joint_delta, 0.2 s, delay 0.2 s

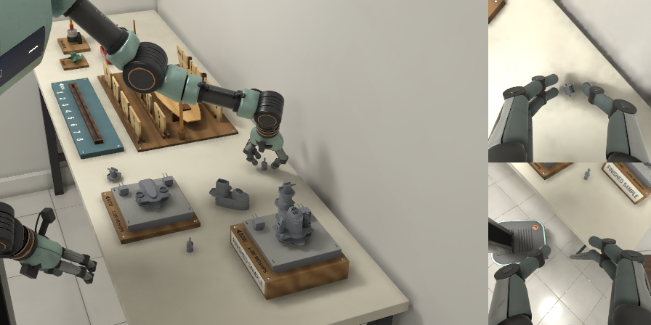R joints -37 41 130 60 -59 18, 300 -201 139, 25 55 -79, 97 -11 23, 57, tips 0 -38 145, 12 37 147, -12 37 147. L joints 33 15 42 -13 -79 166, 528 487 26, -12 42 -90, 98 -11 -18, 34, tips 0 26 145, 12 -25 146, -12 -25 146. Torso joints 837. Base. Camera 880 -1172 1041, -21 83 -52, 97 25 1

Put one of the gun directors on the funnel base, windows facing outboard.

R500500500500500500501t500500500i500500500m500500500 L499500501500500500482t500486500i500500500m500509501 B500500500
